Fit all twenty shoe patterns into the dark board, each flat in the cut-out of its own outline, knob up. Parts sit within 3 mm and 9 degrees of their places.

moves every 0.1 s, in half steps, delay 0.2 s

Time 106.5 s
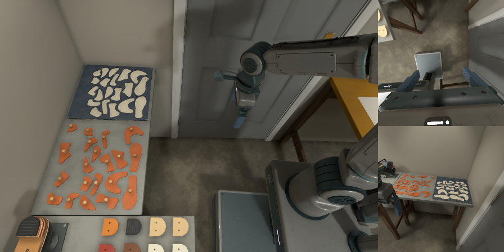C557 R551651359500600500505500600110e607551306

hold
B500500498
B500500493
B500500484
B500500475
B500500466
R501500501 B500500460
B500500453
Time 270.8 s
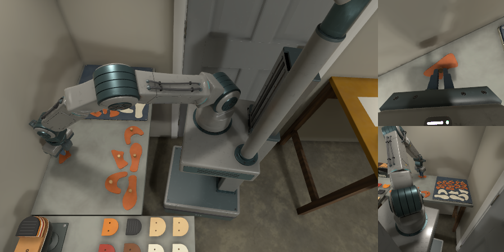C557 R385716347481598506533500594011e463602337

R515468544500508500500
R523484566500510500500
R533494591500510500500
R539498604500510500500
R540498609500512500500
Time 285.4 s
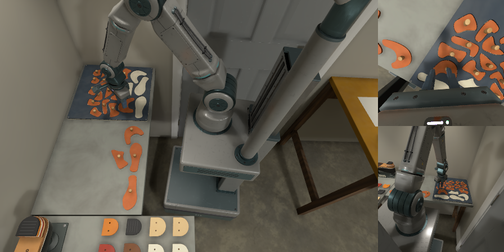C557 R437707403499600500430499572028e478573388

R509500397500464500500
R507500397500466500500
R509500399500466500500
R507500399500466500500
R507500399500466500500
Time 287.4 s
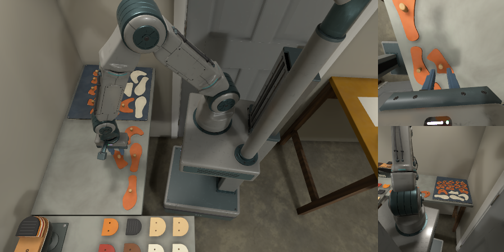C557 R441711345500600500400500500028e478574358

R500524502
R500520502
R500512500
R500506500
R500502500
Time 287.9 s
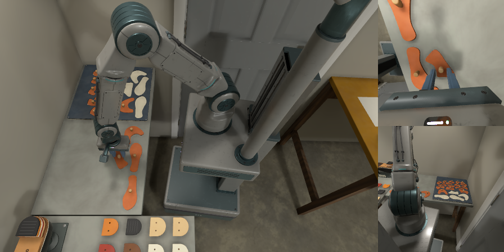C557 R441717345500600500400500500028e474578357

hold
R500500500500500500472
hold
hold
hold
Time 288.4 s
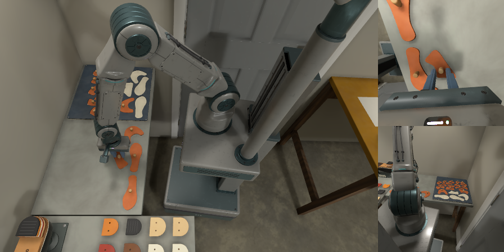C557 R441717345500600500400500500012e473578357

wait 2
R500482500
R500464500
R501454504500508500500
R500456508500520500500
R498468515500530500500
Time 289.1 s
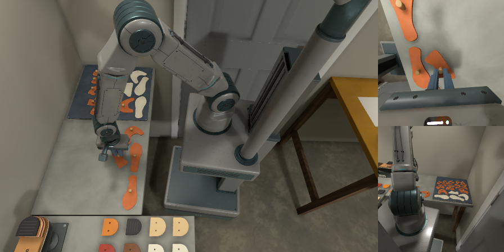C557 R441712345500600500400500502011e477574358

R498484523500536500500
R498496532500540498500
R497498538500542500500
R496498540500542500500
R498500540500540500500
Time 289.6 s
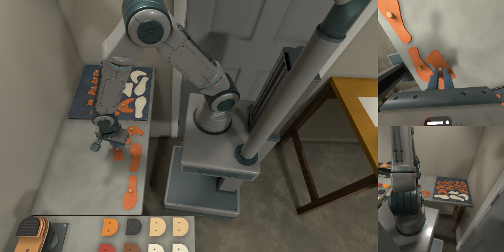C557 R441707352501600500406500534011e481571360

R498500540500540500500
R498500540500542500500
R498500540500542500500
R497500538500540500500
R497500538500540500500
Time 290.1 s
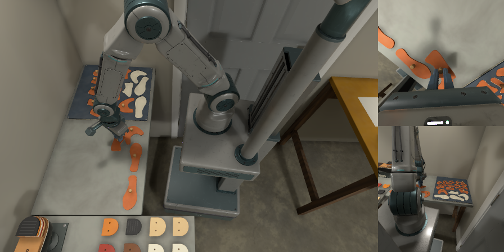C557 R440707362500600500425501566011e480571364

R498500540502542500500
R498500540502542500500
R497500538500540500500e499502502
R497500538500540500500
R497500538500540500500
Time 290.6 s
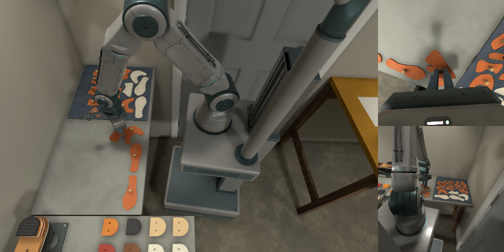C557 R440707371500600500451500587011e480571366

R495498538500542500500
R498500540500542500500
R498500540500540500500
R498500540500540500500
R498500540500540500500
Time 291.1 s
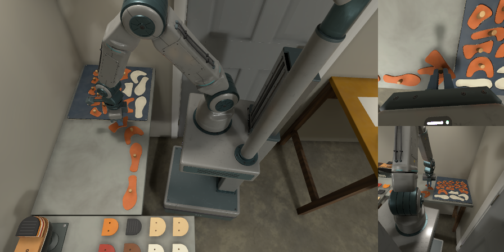C557 R439707381500600499486501599011e479572367

R500500539500542500500
R497500538500542500500
R497500538502540500500
R497500538502540500500
R497500538500542502500
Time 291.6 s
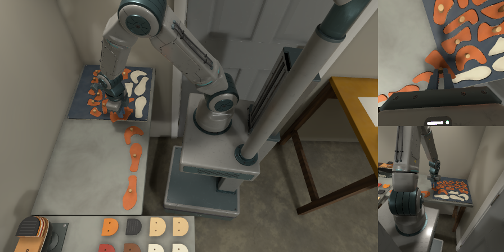C557 R438707392500600499526501597011e477573370

R498500540500542502500
R498500540500540500500
R497500538500540500500
R497500538500540500500
R498498540500542500500
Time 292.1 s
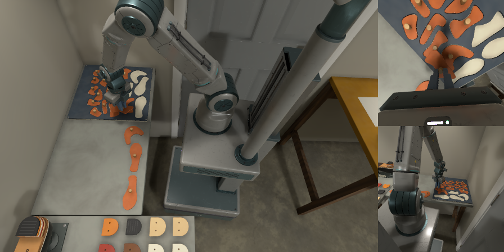C557 R438707401500600500556500583011e475574372

R498498540500542500500
R497500538500540500500
R497500538500540500500e485514500
R497500538500540500500
R497500538500540500500
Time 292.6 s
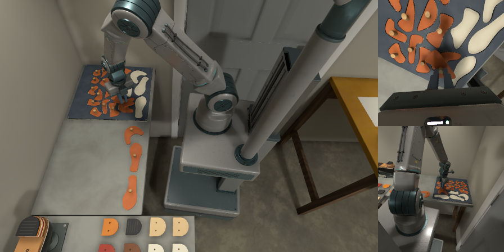C557 R437707411499600500582501557011e472576374

R497500538502542500500
R498500540502542500500
R497500538500540500500
R497500538500540502500
R498500540500542500500
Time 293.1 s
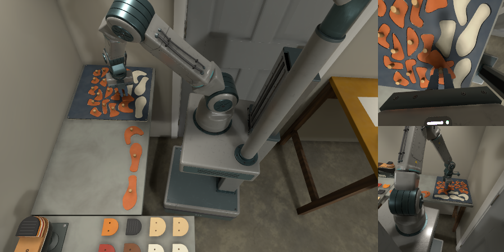C557 R436707421500600500597500523011e469580375

R497500538500542500500
R497500538500540500500
R499500537500540500500
R497500536500540500500
R498504533500540500500
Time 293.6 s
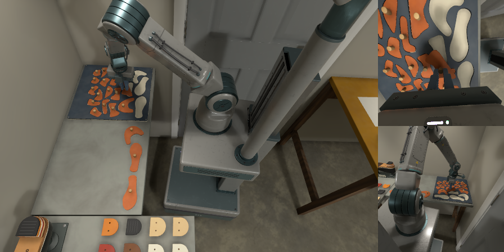C557 R436707431500600500599500486011e465584377

R497506528502538501500
R499506519502534500500
R498506509500524500500
R499506504500514500500
R500506502500506500500
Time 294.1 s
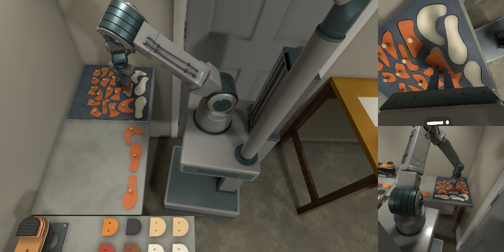C557 R435708438500600501589500454011e461589379

hold
R500502500
hold
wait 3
R500510500500502500500
R502522500
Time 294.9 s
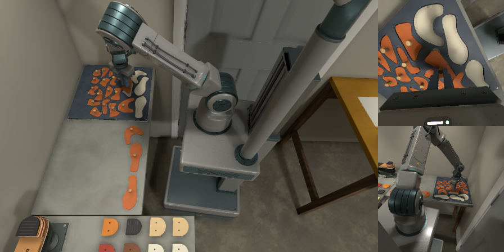C557 R435709438500600500587500450011e460590379

R502528501e486518503
R502524501
R500520500
R500514500500500500517
hold
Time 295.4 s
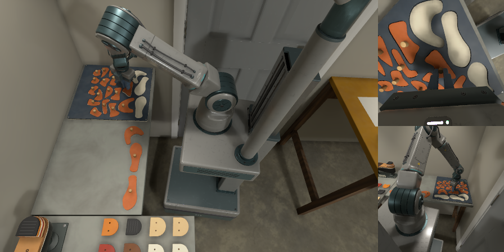C557 R435715438500600500586500450011e458593380

R500502500
hold
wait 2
R500484500
R500468498
R502460491500496500500
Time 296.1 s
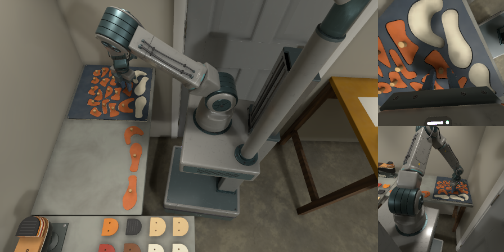C557 R435716438500600500586500450028e457594381

R505462480502492500500
R511474456504488499500
R517486430503484497500
R522494408505480497500
R525498395505480497500
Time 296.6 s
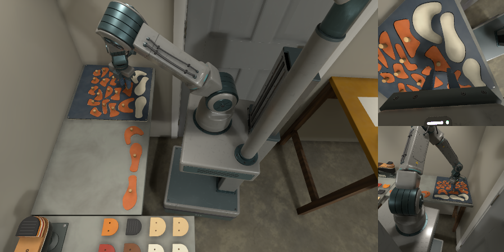C557 R436708434500600502589501454028e462588375

R527500388504482499500
R527500386504482499500e540476424
R525498388504482499500
R525500388505482497500
R525502395505482497500
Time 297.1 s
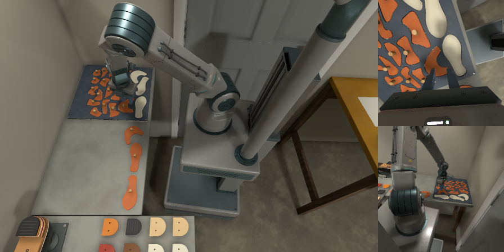C557 R443707404501600506596501471028e474579354

R523506403504482499500
R517510421504482499500
R515512445504486499500
R508514467502490500500
R504512484500494500500
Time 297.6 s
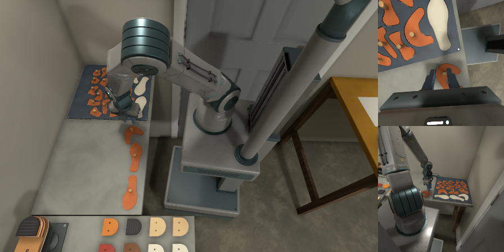C557 R448708381501599511599501485028e482577341

R501506496500496500500
R500502498
hold
hold
hold
